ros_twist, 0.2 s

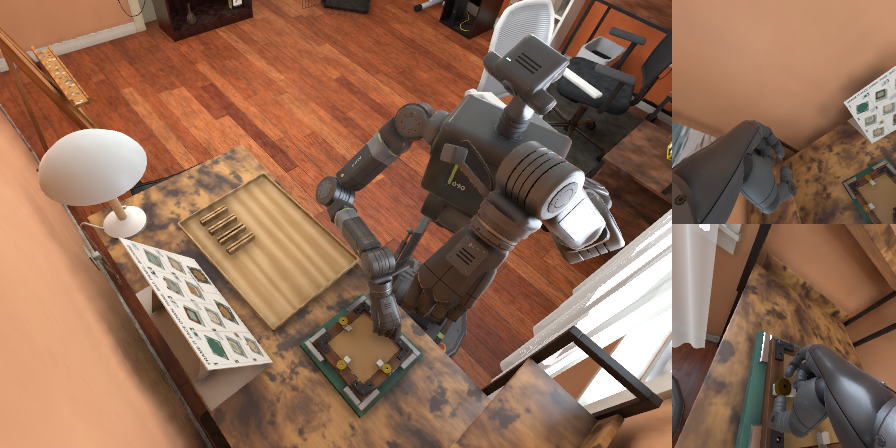R 394 -23 55, 1 -1 -100, 58 81 0, 17, tips 17 24 106, 17 70 108, 6 44 74, -10 40 66, -22 39 59. L 581 34 621, 0 0 -100, -97 25 0, 6, tips 17 -32 106, 18 -62 108, 6 -43 74, -10 -41 66, -22 -39 59. Base. Camera 893 35 1145, -53 -27 -81, -56 82 8

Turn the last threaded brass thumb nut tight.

right_twist: {linear: {x: -0.002, y: 0.007, z: -0.001}, angular: {x: 0.00, y: 0.02, z: 1.97}}
right_gripper: {position: 0.018}
right_thumb: {thumb_x: 0.000, thumb_y: 0.000, thumb_z: 0.000}
right_index: {index_x: 0.000, index_y: 0.000, index_z: 0.000}
right_middle: {middle_x: 0.000, middle_y: 0.000, middle_z: 0.000}
right_ring: {ring_x: 0.000, ring_y: 0.000, ring_z: 0.000}
right_little: {little_x: 0.000, little_y: 0.000, little_z: 0.000}
left_twist: {linear: {x: 0.000, y: 0.000, z: 0.000}, angular: {x: 0.00, y: 0.00, z: 0.00}}
left_gripper: {position: 0.006}
left_thumb: {thumb_x: 0.000, thumb_y: 0.000, thumb_z: 0.000}
left_index: {index_x: 0.000, index_y: 0.000, index_z: 0.000}
left_middle: {middle_x: 0.000, middle_y: 0.000, middle_z: 0.000}
left_ring: {ring_x: 0.000, ring_y: 0.000, ring_z: 0.000}
left_little: {little_x: 0.000, little_y: 0.000, little_z: 0.000}
cmd_vel: {linear: {x: 0.000, y: 0.000}, angular: {z: 0.00}}
